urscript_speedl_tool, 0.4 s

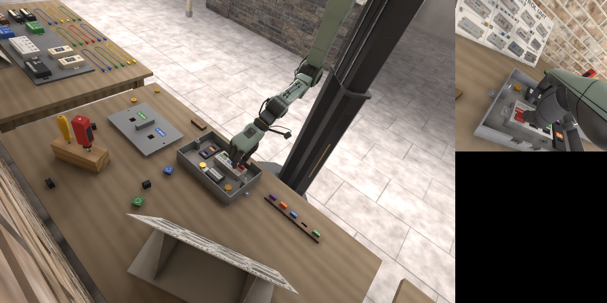R 173 758 685, -10 99 -8, -77 -13 -63, 10, tips 19 35 148, 21 76 150, 8 52 86, -13 48 79. Base. Camera 835, 12 71 70, 99 -17 0

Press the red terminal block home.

speedl(in_tool([-0.001, -0.003, 0.030, 0.00, 0.00, 0.00]), a=5)
rq_move(233)
set_thumb([0.000, 0.000, 0.000])
set_index([0.001, 0.001, 0.003])
set_middle([-0.001, 0.001, 0.003])
set_ring([0.000, 0.000, 0.002])
set_base([0.000, 0.000, 0.000])
